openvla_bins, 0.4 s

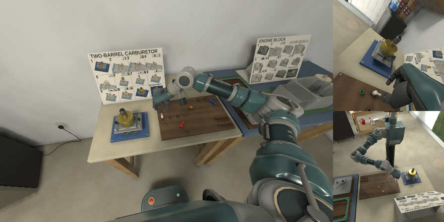R -27 -8 585, 0 56 83, -100 0 0, 10, tips 15 29 124, 15 65 125, 6 44 74, -10 40 66, -21 39 60. Base. Head -10 52. Camera 547, 0 -61 -79

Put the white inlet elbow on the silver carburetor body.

129 144 148 126 109 104 27 128 128 128 128 128 128 128 128 128 128 128 128 128 128 128 128 128 128 128 128
